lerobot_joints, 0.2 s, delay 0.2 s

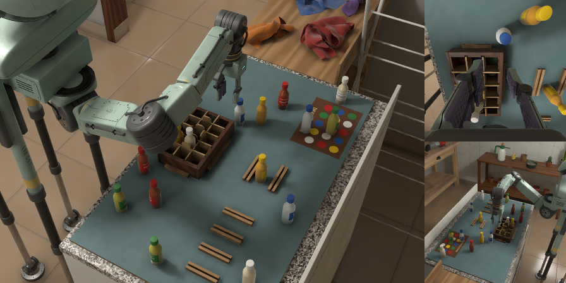R joints 20 113 -73 107 118 -98 3, 557 274 164, -1 0 -100, 100 0 -1, 36. Torso joints 613. Base. Camera 1096 -781 1273, -33 58 -74, 87 49 0
{"j1.pos": 20.2, "j2.pos": 113.4, "j3.pos": -73.1, "j4.pos": 107.3, "j5.pos": 117.9, "j6.pos": -98.0, "j7.pos": 2.7, "grip.pos": 30, "t1.pos": 613.3, "forward.pos": 0.0, "left.pos": 0.0, "turn_left.pos": 0.0}

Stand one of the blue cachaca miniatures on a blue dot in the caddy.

{"j1.pos": 11.9, "j2.pos": 110.2, "j3.pos": -76.5, "j4.pos": 101.0, "j5.pos": 112.6, "j6.pos": -98.3, "j7.pos": 3.3, "grip.pos": 30, "t1.pos": 613.6, "forward.pos": -0.1, "left.pos": 0.0, "turn_left.pos": 0.0}
